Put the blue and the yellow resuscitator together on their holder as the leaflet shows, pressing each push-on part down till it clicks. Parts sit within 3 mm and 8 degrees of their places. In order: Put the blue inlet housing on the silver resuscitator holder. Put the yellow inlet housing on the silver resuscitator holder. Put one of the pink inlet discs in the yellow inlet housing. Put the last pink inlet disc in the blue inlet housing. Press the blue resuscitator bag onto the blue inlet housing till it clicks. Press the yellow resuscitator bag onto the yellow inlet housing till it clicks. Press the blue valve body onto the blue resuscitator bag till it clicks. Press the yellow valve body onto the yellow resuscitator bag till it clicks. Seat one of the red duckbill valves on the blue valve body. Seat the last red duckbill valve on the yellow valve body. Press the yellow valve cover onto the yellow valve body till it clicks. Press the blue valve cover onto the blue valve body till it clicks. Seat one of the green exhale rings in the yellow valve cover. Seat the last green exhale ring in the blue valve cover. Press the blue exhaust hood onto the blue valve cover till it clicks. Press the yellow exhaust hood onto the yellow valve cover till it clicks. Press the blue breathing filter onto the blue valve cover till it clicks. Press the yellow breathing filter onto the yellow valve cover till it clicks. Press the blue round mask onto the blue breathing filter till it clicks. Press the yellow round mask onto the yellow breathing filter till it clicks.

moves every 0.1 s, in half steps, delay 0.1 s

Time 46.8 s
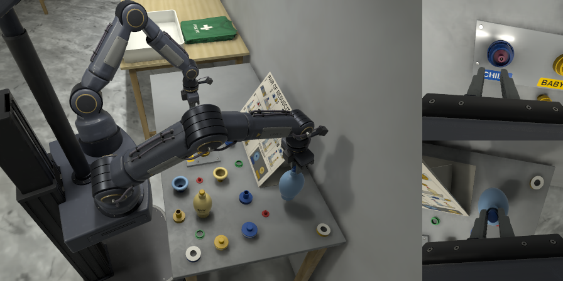C545 R566703417518598509545500411018e490617378 L471732526500600500528500404027e424611513

R404456547500496500500 L415490560
R406466557499496502500 L415498560
R411474569499496502500 L416504558
R415480576500496500500 L421506553
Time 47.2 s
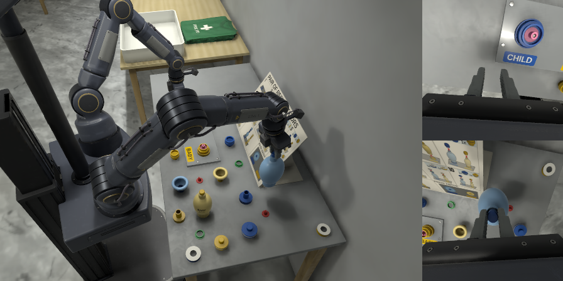C545 R548693426518598510547500412018e479606377 L454729538500600500528500404027e411607518

R421486586500494500500 L432506546
R427490592 L447504535
R436494592499496502500 L467502524
R439494593500494500500 L480502513
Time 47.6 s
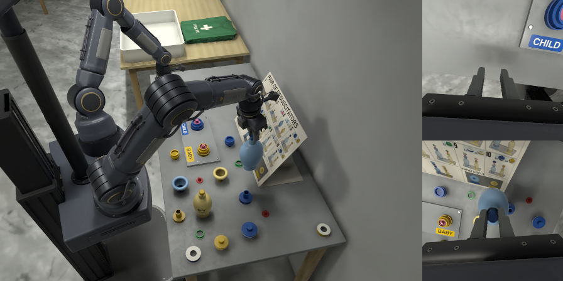C545 R531690444517598509550500413018e474602383 L440730547500600499528499404027e403607522

R438492597502494501500 L488500505
R438492597502494501500
R437490595500494500500e497510555
R436488592501494498500
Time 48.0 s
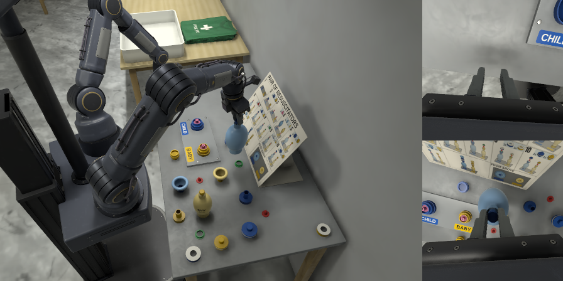C545 R519689464517598510553500415018e473602394 L437730549500600500528500404027e401607523

R432488589
R430488589502496501500
R430490589
R428492588502496501500
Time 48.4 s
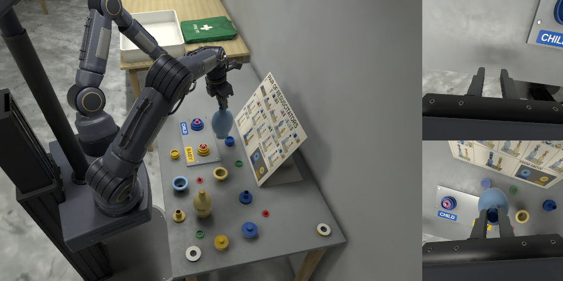C545 R505687483517598511556500417018e470604407 L437730549500600500528500404027e401607523

R428498588500496500500
R430504591500496500500
R434514590500496500500
R440522585
